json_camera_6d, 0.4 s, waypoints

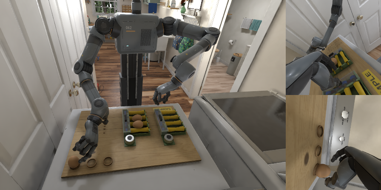R -272 246 600, -68 71 -16, 57 38 -73, 33, tips 17 12 124, 27 80 125, 6 43 75, -13 40 66. L 103 37 818, -7 84 53, 98 -6 21, 24, tips 17 -26 124, 25 -67 125, 6 -67 124, -13 -41 66. Base. Camera 1546, 5 -83 -55
{"right": {"position": [-0.272, 0.246, 0.600], "rotation": [0.458, 0.589, 0.666, 0.569, 0.381, -0.729], "gripper": 0.033, "thumb": [0.017, 0.012, 0.124], "index": [0.027, 0.080, 0.125], "middle": [0.006, 0.043, 0.075], "ring": [-0.013, 0.040, 0.066]}, "left": {"position": [0.103, 0.037, 0.818], "rotation": [-0.210, -0.536, 0.818, 0.975, -0.057, 0.213], "gripper": 0.024, "thumb": [0.017, -0.026, 0.124], "index": [0.025, -0.067, 0.125], "middle": [0.006, -0.067, 0.124], "ring": [-0.013, -0.041, 0.066]}, "base": [0.000, 0.000, 0.000]}

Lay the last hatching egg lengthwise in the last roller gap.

{"right": {"position": [-0.286, 0.277, 0.611], "rotation": [0.458, 0.593, 0.662, 0.562, 0.384, -0.733], "gripper": 0.034, "thumb": [0.017, 0.012, 0.124], "index": [0.026, 0.080, 0.125], "middle": [0.006, 0.043, 0.075], "ring": [-0.013, 0.041, 0.066]}, "left": {"position": [0.103, 0.037, 0.818], "rotation": [-0.210, -0.536, 0.818, 0.975, -0.056, 0.213], "gripper": 0.024, "thumb": [0.017, -0.026, 0.124], "index": [0.025, -0.067, 0.125], "middle": [0.006, -0.066, 0.124], "ring": [-0.013, -0.041, 0.066]}, "base": [0.000, 0.000, 0.000]}
